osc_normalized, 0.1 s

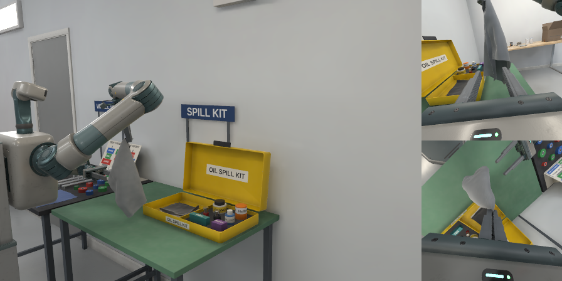R 497 -109 433, 31 19 -93, 69 63 36, 3. L 487 72 210, 5 -100 -4, -100 -5 -1, 57. Base. Camera -503 -1559 697, 73 66 -16, 67 -74 -1

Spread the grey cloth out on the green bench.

[0.002, 0.003, 0.018, 0.006, -0.001, -0.014, 0.96, -0.007, -0.008, 0.007, -0.028, -0.001, 0.020, 0.14, 0.000, 0.000, 0.000]
